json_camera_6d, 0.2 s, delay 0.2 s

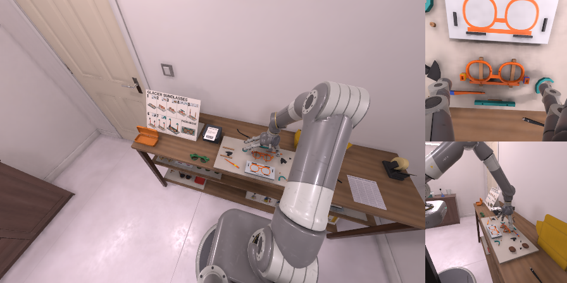R 335 62 957, 0 61 79, -96 -23 17, 152, tips 0 -93 176, 30 124 157, 0 90 178, -30 124 157. Base. Camera 869, 0 -61 -80
{"arm": {"position": [0.335, 0.062, 0.957], "rotation": [-0.285, 0.756, -0.589, -0.959, -0.227, 0.172], "gripper": 0.152, "thumb": [0.000, -0.093, 0.176], "index": [0.030, 0.124, 0.157], "middle": [0.000, 0.090, 0.178], "ring": [-0.030, 0.124, 0.157]}, "base": [0.000, 0.000, 0.000]}

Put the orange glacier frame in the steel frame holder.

{"arm": {"position": [0.335, 0.077, 0.978], "rotation": [-0.283, 0.761, -0.584, -0.959, -0.226, 0.171], "gripper": 0.152, "thumb": [0.000, -0.092, 0.176], "index": [0.030, 0.124, 0.157], "middle": [0.000, 0.090, 0.178], "ring": [-0.030, 0.124, 0.157]}, "base": [0.000, 0.000, 0.000]}
